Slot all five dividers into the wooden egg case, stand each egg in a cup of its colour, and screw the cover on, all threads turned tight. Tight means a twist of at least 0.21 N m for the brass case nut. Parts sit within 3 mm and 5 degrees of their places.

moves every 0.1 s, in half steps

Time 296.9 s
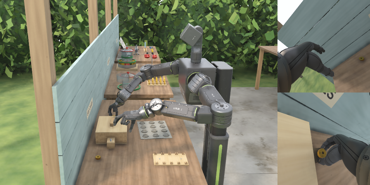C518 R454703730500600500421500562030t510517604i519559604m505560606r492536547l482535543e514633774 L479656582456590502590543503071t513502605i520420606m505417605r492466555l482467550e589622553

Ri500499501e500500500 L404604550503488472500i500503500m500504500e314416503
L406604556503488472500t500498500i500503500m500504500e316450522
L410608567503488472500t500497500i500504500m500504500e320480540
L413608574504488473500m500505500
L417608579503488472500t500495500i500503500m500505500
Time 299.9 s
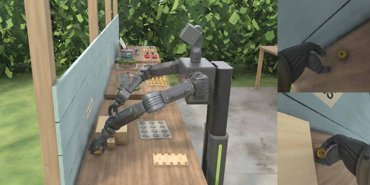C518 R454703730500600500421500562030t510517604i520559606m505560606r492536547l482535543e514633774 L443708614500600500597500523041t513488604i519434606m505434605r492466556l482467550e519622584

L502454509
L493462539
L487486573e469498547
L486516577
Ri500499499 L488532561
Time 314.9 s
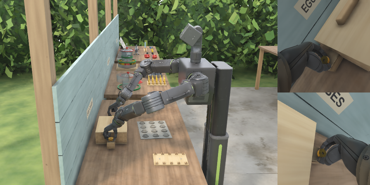C518 R453703730500600500404500529028t512519604i520559605m505560605r492533553l482533548e514624777 L458704646502600500597498474027t515480604i520442605m505440605r492467553l481467548e518623585

R504498502500362500500i500501500 L497494497498360504500e475546554
R506500501500360500500t500501500m501499500r500500502l500500502 L498496501498358504500t497499500i500499500m501501500r500500502l501500502e458524581
R501496502497386503500t501500500i500496500m501495500e507458515 L501496502498384504500t498495500m501505500e458502578
R498494501497424505500 L503498500498424504500t498500500i499500500e467490561
R500494500497490503500m500501500e512518511 L502498499500490503500t500498500
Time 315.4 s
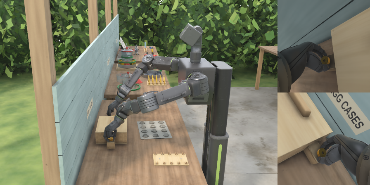C518 R453704730500600500411500455026t513519604i520558605m506557606r492533555l482533550e518617784 L457704646501600500588499548027t512481605i520441605m506442606r492467555l482467550e513627596

R503496497498554501500t501512498i499496499m499495498 L502498499498554501500t503480495i499509498m499508497r500499499l500500499
R504496499500602500500t502529490i498489496m499488494r500500498l500500498e502560493 L503498497500602500500t505464485i498517495m499515493r500500498l500500498e522466448
R500496500501628502500t505540480i497481493m499480491l501500498 L503498497500628500500t506457477i498520493m499519490r500500497
R497496500501638504500t506538480i497479492m499479490r500500497e463536445 L502498499500638500500t505460478i498518493l501500498
R497494500501640504500m499479490l501500498e450526427 L503498497500638500500t504461480i498519493e517452468
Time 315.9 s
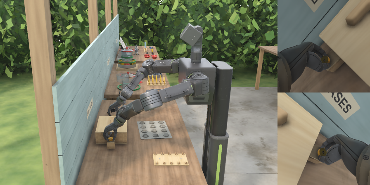C518 R454704730502600500402502522020t513524604i520557605m503556605r492533553l483533548e518626782 L458704646502600499598498482021t515477604i520444605m505443605r492467552l483467548e516621589

R500494500501616504500t502519493i499490497m501490496r500500499l500500499e451510429 L502496499501614502500t501480494i499509498m500510497e509460485
R501494502503580503500t499500499i500501500m503502500r500500501l499500501 L500494500503578503500t499501500i499500500m500501500r500500501l499500501
R501496502503544503500t498499500i500502500m503504501e475494464 L498494501504542505500t499502500i499500500m500499500l500500501e503490500
Ri500503500m501503500l500500501 L500496500t499502500i499499500m500499500l500500501
Rt500501500i500502500m501502500 Lt499501500i500498500m500498500
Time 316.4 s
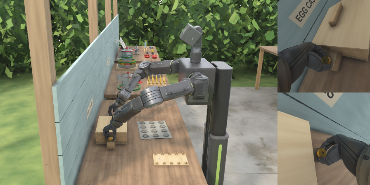C518 R454703730500600500421500561026t512520604i520559605m504559605r492533553l482533548e512626772 L458703646500600500582500442026t515481605i519443605m505442605r492467553l482467548e517616586

Lm500498500
hold
Li500501500
Rt501502499i500499500 Lt499500499i500501500
R501498502500474500500 L504500502499476498500
R500498500500432500500 L504500502499434498500
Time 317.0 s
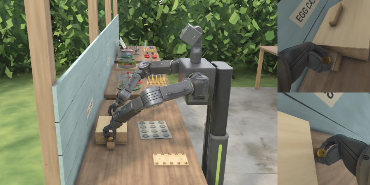C518 R454703730500600500420500560027t512520604i520559605m505560605r492533553l482533548e512626772 L457703646500600500582500443028t514482604i519442605m505440605r492467553l482467549e517617586

R501498502500394500500e536476559 L503500500499394498500e505566503
R504498502500372500500t500503499 L500496500500370503500
R504496502500362500500e535460554 L497494500499362506500e478552552
R505498503500360500500t499504499 L498496501499362506500t501500500e465536573
R501496502498382501500t499498501i499496500m500496500r500500502l500500502e511460520 L500496500498382504500t499496500i500499500m500505500r500500502l500500502e461510576
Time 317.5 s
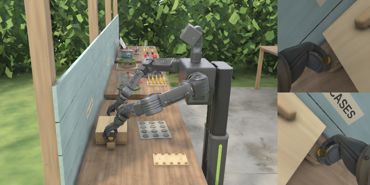C518 R454704730501600501401502485026t513521603i520559605m505560605r492533553l482533548e518620783 L458704646501600501598498519029t514482604i520441605m505440605r492467553l482467549e516628591

R498494501497420503500t500496501 L503498500498418501500t499501500e465494565
R499494498497478503500t500504500i499498500m500498500e512516511 L502498499498476501500m500505500l500500501
R502496499498542501500t502523493i499490497m500491496r500501499l501501499 L503498497498542501500t501485496i499508498m500506497r500499500l500500499
R504496499500594503500t504537484i498483494m500485493r500500497l501500498e505560496 L504498499500594500500t503469490i498516496m500513494r500500498l500500498e520470449
R502494499500624503500t506539480i498480492m499482491l501500498 L504498499500624500500t503472490i499513496l501500498
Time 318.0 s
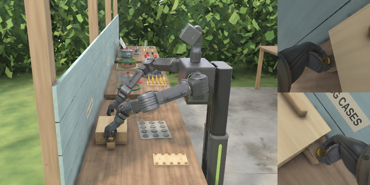C518 R454704730502600500404502473022t512523603i520557605m505557604r492534554l482533549e520622785 L457704646501600500595499530022t514479604i519445604m505444605r492466554l482467549e514625594

R499494498501638504500t506538480i497477491m499479490r500500498l501500498e465540448 L503498497500638500500i499511497r500500497l501500498e523454450
R497494497501642504500r500500498l501500498e451526429 L506500498500644500500t501470487i499513495m499515493l501500498
R499494498501624504500t503521493i497489497m501489496r500500499l500500499e448514421 L503498497501622502500t500484495i499507498m500508497r500500499l500500499e500440490
R500494500503586503500t501501499i498502500m501501500r500500501l500500501 L500496497503584503500t499501500i499500500m500501500r500500501l499500501
R500494500503526503500t501500499i499504500m501502500e481488474 L500496500503524503500t500502500i499500500m501500500r500500502e506506492
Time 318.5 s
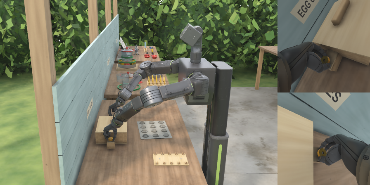C518 R454704730500600499416501554022t510521604i522555605m504557605r492533552l482533547e513627774 L458704646501600499586498449023t515479604i520444605m505443605r492466552l482467547e516615588

R500496500501460502500t501500499i499504500m501502500 L500498500501458502500t499502500i500499500m500499500l500500501
R501496502501408502500t501500500i499504501m500502500 L502498499500408500500i500499500
R503496500500376500500e537468560 L500496497500376503500m500499500
R504498502500362500500i500501500m500501500 L499494498500362503500e478552549
R506498501500358500500t500502500m500499500 L499494498499358506500e465532570
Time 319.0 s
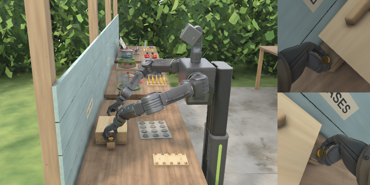C518 R453703730501600501400501506029t512519604i521560605m505560605r492534553l482533548e517622781 L458704646502600500600498498027t514481604i519441605m505441605r492466554l482467548e517626588

R503498503498378501500t501499501i499494500m501496501r500500503l500500502 L500496500498378504500t499497501i501498501m500505500r499500502l500500502e461512576
R500494503497416503500i498495501e502464506 L503498500498414504500t499501501i501499501m500501500
R500494500497476503500i499495500m501501500 L502498499498474501500t501484496i500507498m500507497r499500500l500500501e485486526
R502496499500542503500t501517496i498493498m500494497r500500499l500500499 L502498499498542501500t503468487i498516495m499514493r500500498l500500498
R503496497500594503500t503532488i498486494m499487493r500500497l500500498 L502496499500594500500t505459478i497520492m499520490l501500498
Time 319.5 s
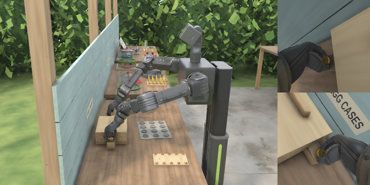C518 R454704730501600500408501461025t512519604i520556606m506558605r492534556l482533550e519618784 L457704646501600500590499543023t514479604i520444604m505443604r491466554l482467549e513626596

R502496499500624503500t504533487i497484494m499485494 L503496497500624500500t504461479m499519491r500500497l501500498e527462439
R499494498501638504500t506533485i497481493m499483493r500500497l501500498e469546450 L502496496501636502500t503461479i498520493m499521491l501499498
R499494498501644504500t506536482i497479492m499481492l501500498e452532426 L505498496500642500500r500500498
R500494500501624504500t502520493i499489496m500490496r500500499l500500499e450512424 L502496496501622502500t499479493i499510497m501511496l500500499e503448485
R500494500503586503500t499500500i500501500m501501500r500500501l499500501 L498494494503586503500t498502501i498499500m505500500r500500501l500501501
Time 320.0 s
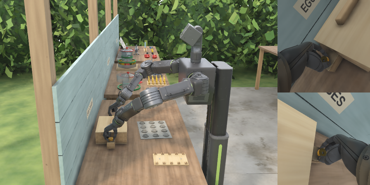C518 R454704730501600499410501544021t513522604i521556605m503556604r492533552l483533547e514627776 L458704647502600499591497459016t518475603i521446604m499445604r492466551l482466546e516617588

R500494500503526503500t499499500m501502500e482488476 L497494497503526503500t497504501i498497500m506498500e510512484
R502494499501458502500t499499500i500503501m501503500l500500501 L499496498500460503500t497503500i498498500m503498500
R503496500500406500500i500503500m500502500e527470548 L502496499500406503500t497501500i499498500m501497500e514570491
R504498502500376500500i500502500 L500496497500376503500t498501500i499498500m501498500
R504498502500364500500t500501499e535462554 L499494498501362504500t499501500e480550548
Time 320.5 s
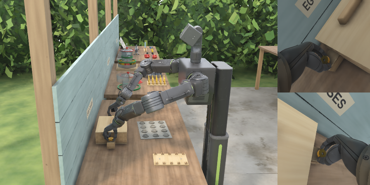C518 R453703730501600500403501524028t512519604i521559605m505560605r492533553l482533548e515623779 L458704646502600499598498480027t516480604i519441605m505440605r492466553l482467548e518624586

R506500501500358500500m500499500 L498496501501358504500m501500499e465536573
R501496502498378501500t501500500i499495500m501496500r500500503l500500502e508452516 L500496500498378504500t497495500i501498500m500504500r500500503l500500503e460516580
R498494501495416504500t501499501 L501498502498416504500t497500500
R500494500495476504500i500499500m501500500 L502498499497476503500m500503501l500500502e485488526
R502496499500542503500t502517496i499493498m500494498r500501499l501500500 L503498497498542501500t501490498i500504500m500502499
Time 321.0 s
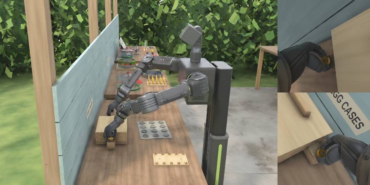C518 R453704730501600500410501456027t513518605i520557606m505557605r492533556l482533550e518616783 L457704646500600500588499548029t512482605i520439605m505442605r492467555l482467550e513628597

R503496497501594502500t503533487i498485494m499487494r500500497l501500498 L504498499500594500500t504474492i499512498m500509496r500500498l501500498e520466449
R502496499501624502500t506541479i497479492m499481491 L504498499500624500500t504471490i499513497m499511495
R499496498501638504500i497478491r500500498l500500498e471548452 L503498497500636500500t502472489i499510497m499512495r500500497e524454447
R499494498501642504500t507539479i497476490m499479490r500500498l500500498e456534430 L503500497502642499500t501469486i499512496m500514494l501500498
R500494497501624504500t503522493i499488497m499489496r500500499l500500499e452516426 L500498497501622502500t500484495i499506498m501507497r500500499l500500499e499440493
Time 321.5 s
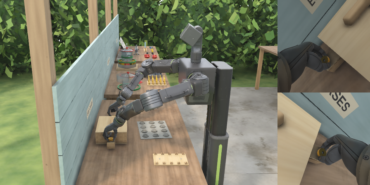C518 R454704730501600500404501528021t511522604i520556605m506557604r492534552l482533547e516626779 L458704646502600499597498476021t516477604i520443604m504443604r492467553l483467548e516620588

R502494499501586504500t501500500i500501500m499500500r500500501l500500501 L499496498503586503500t500501500i500501500m501500500r500500501l500500501
R502494499503526503500t501500500i500502500m499501500e482488476 L500496500503526503500t500502500i500499500m500499500e507506489
R500496500501460502500t501499500i500503500m499502500 L500496500501458502500t499502500i500499500m500498500
R500496500500408500500i500502500m500502500e525468546 L502498499501406502500i500499500
R503498500500378500500 L500496497500376503500i500499500e500570516
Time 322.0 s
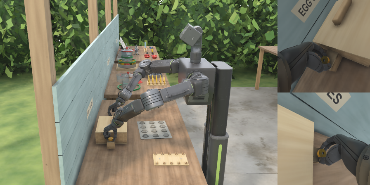C518 R453703730500600500412500547027t510519604i520559605m505559605r492534553l482533548e513624776 L458704647502600499590498456026t516480604i520442604m505441604r492467554l482467549e518621586

R504498502500364500500t501501499m500500499 L499494498500362503500e478550549
R507500502500358500500m500499500 L498494501498358504500e465534573
R503498503498378501500t502501500i500495500m500496501r500500502l500500502e510454518 L500496500498378504500t497496500i500498501m500503501r500500502l500500501e460516580
R500494503497416503500t501499501m500499501 L501498502498414504500t497500500
R500494500497474503500m500501500e509508511 L502498499498474504500m500504500e483488530
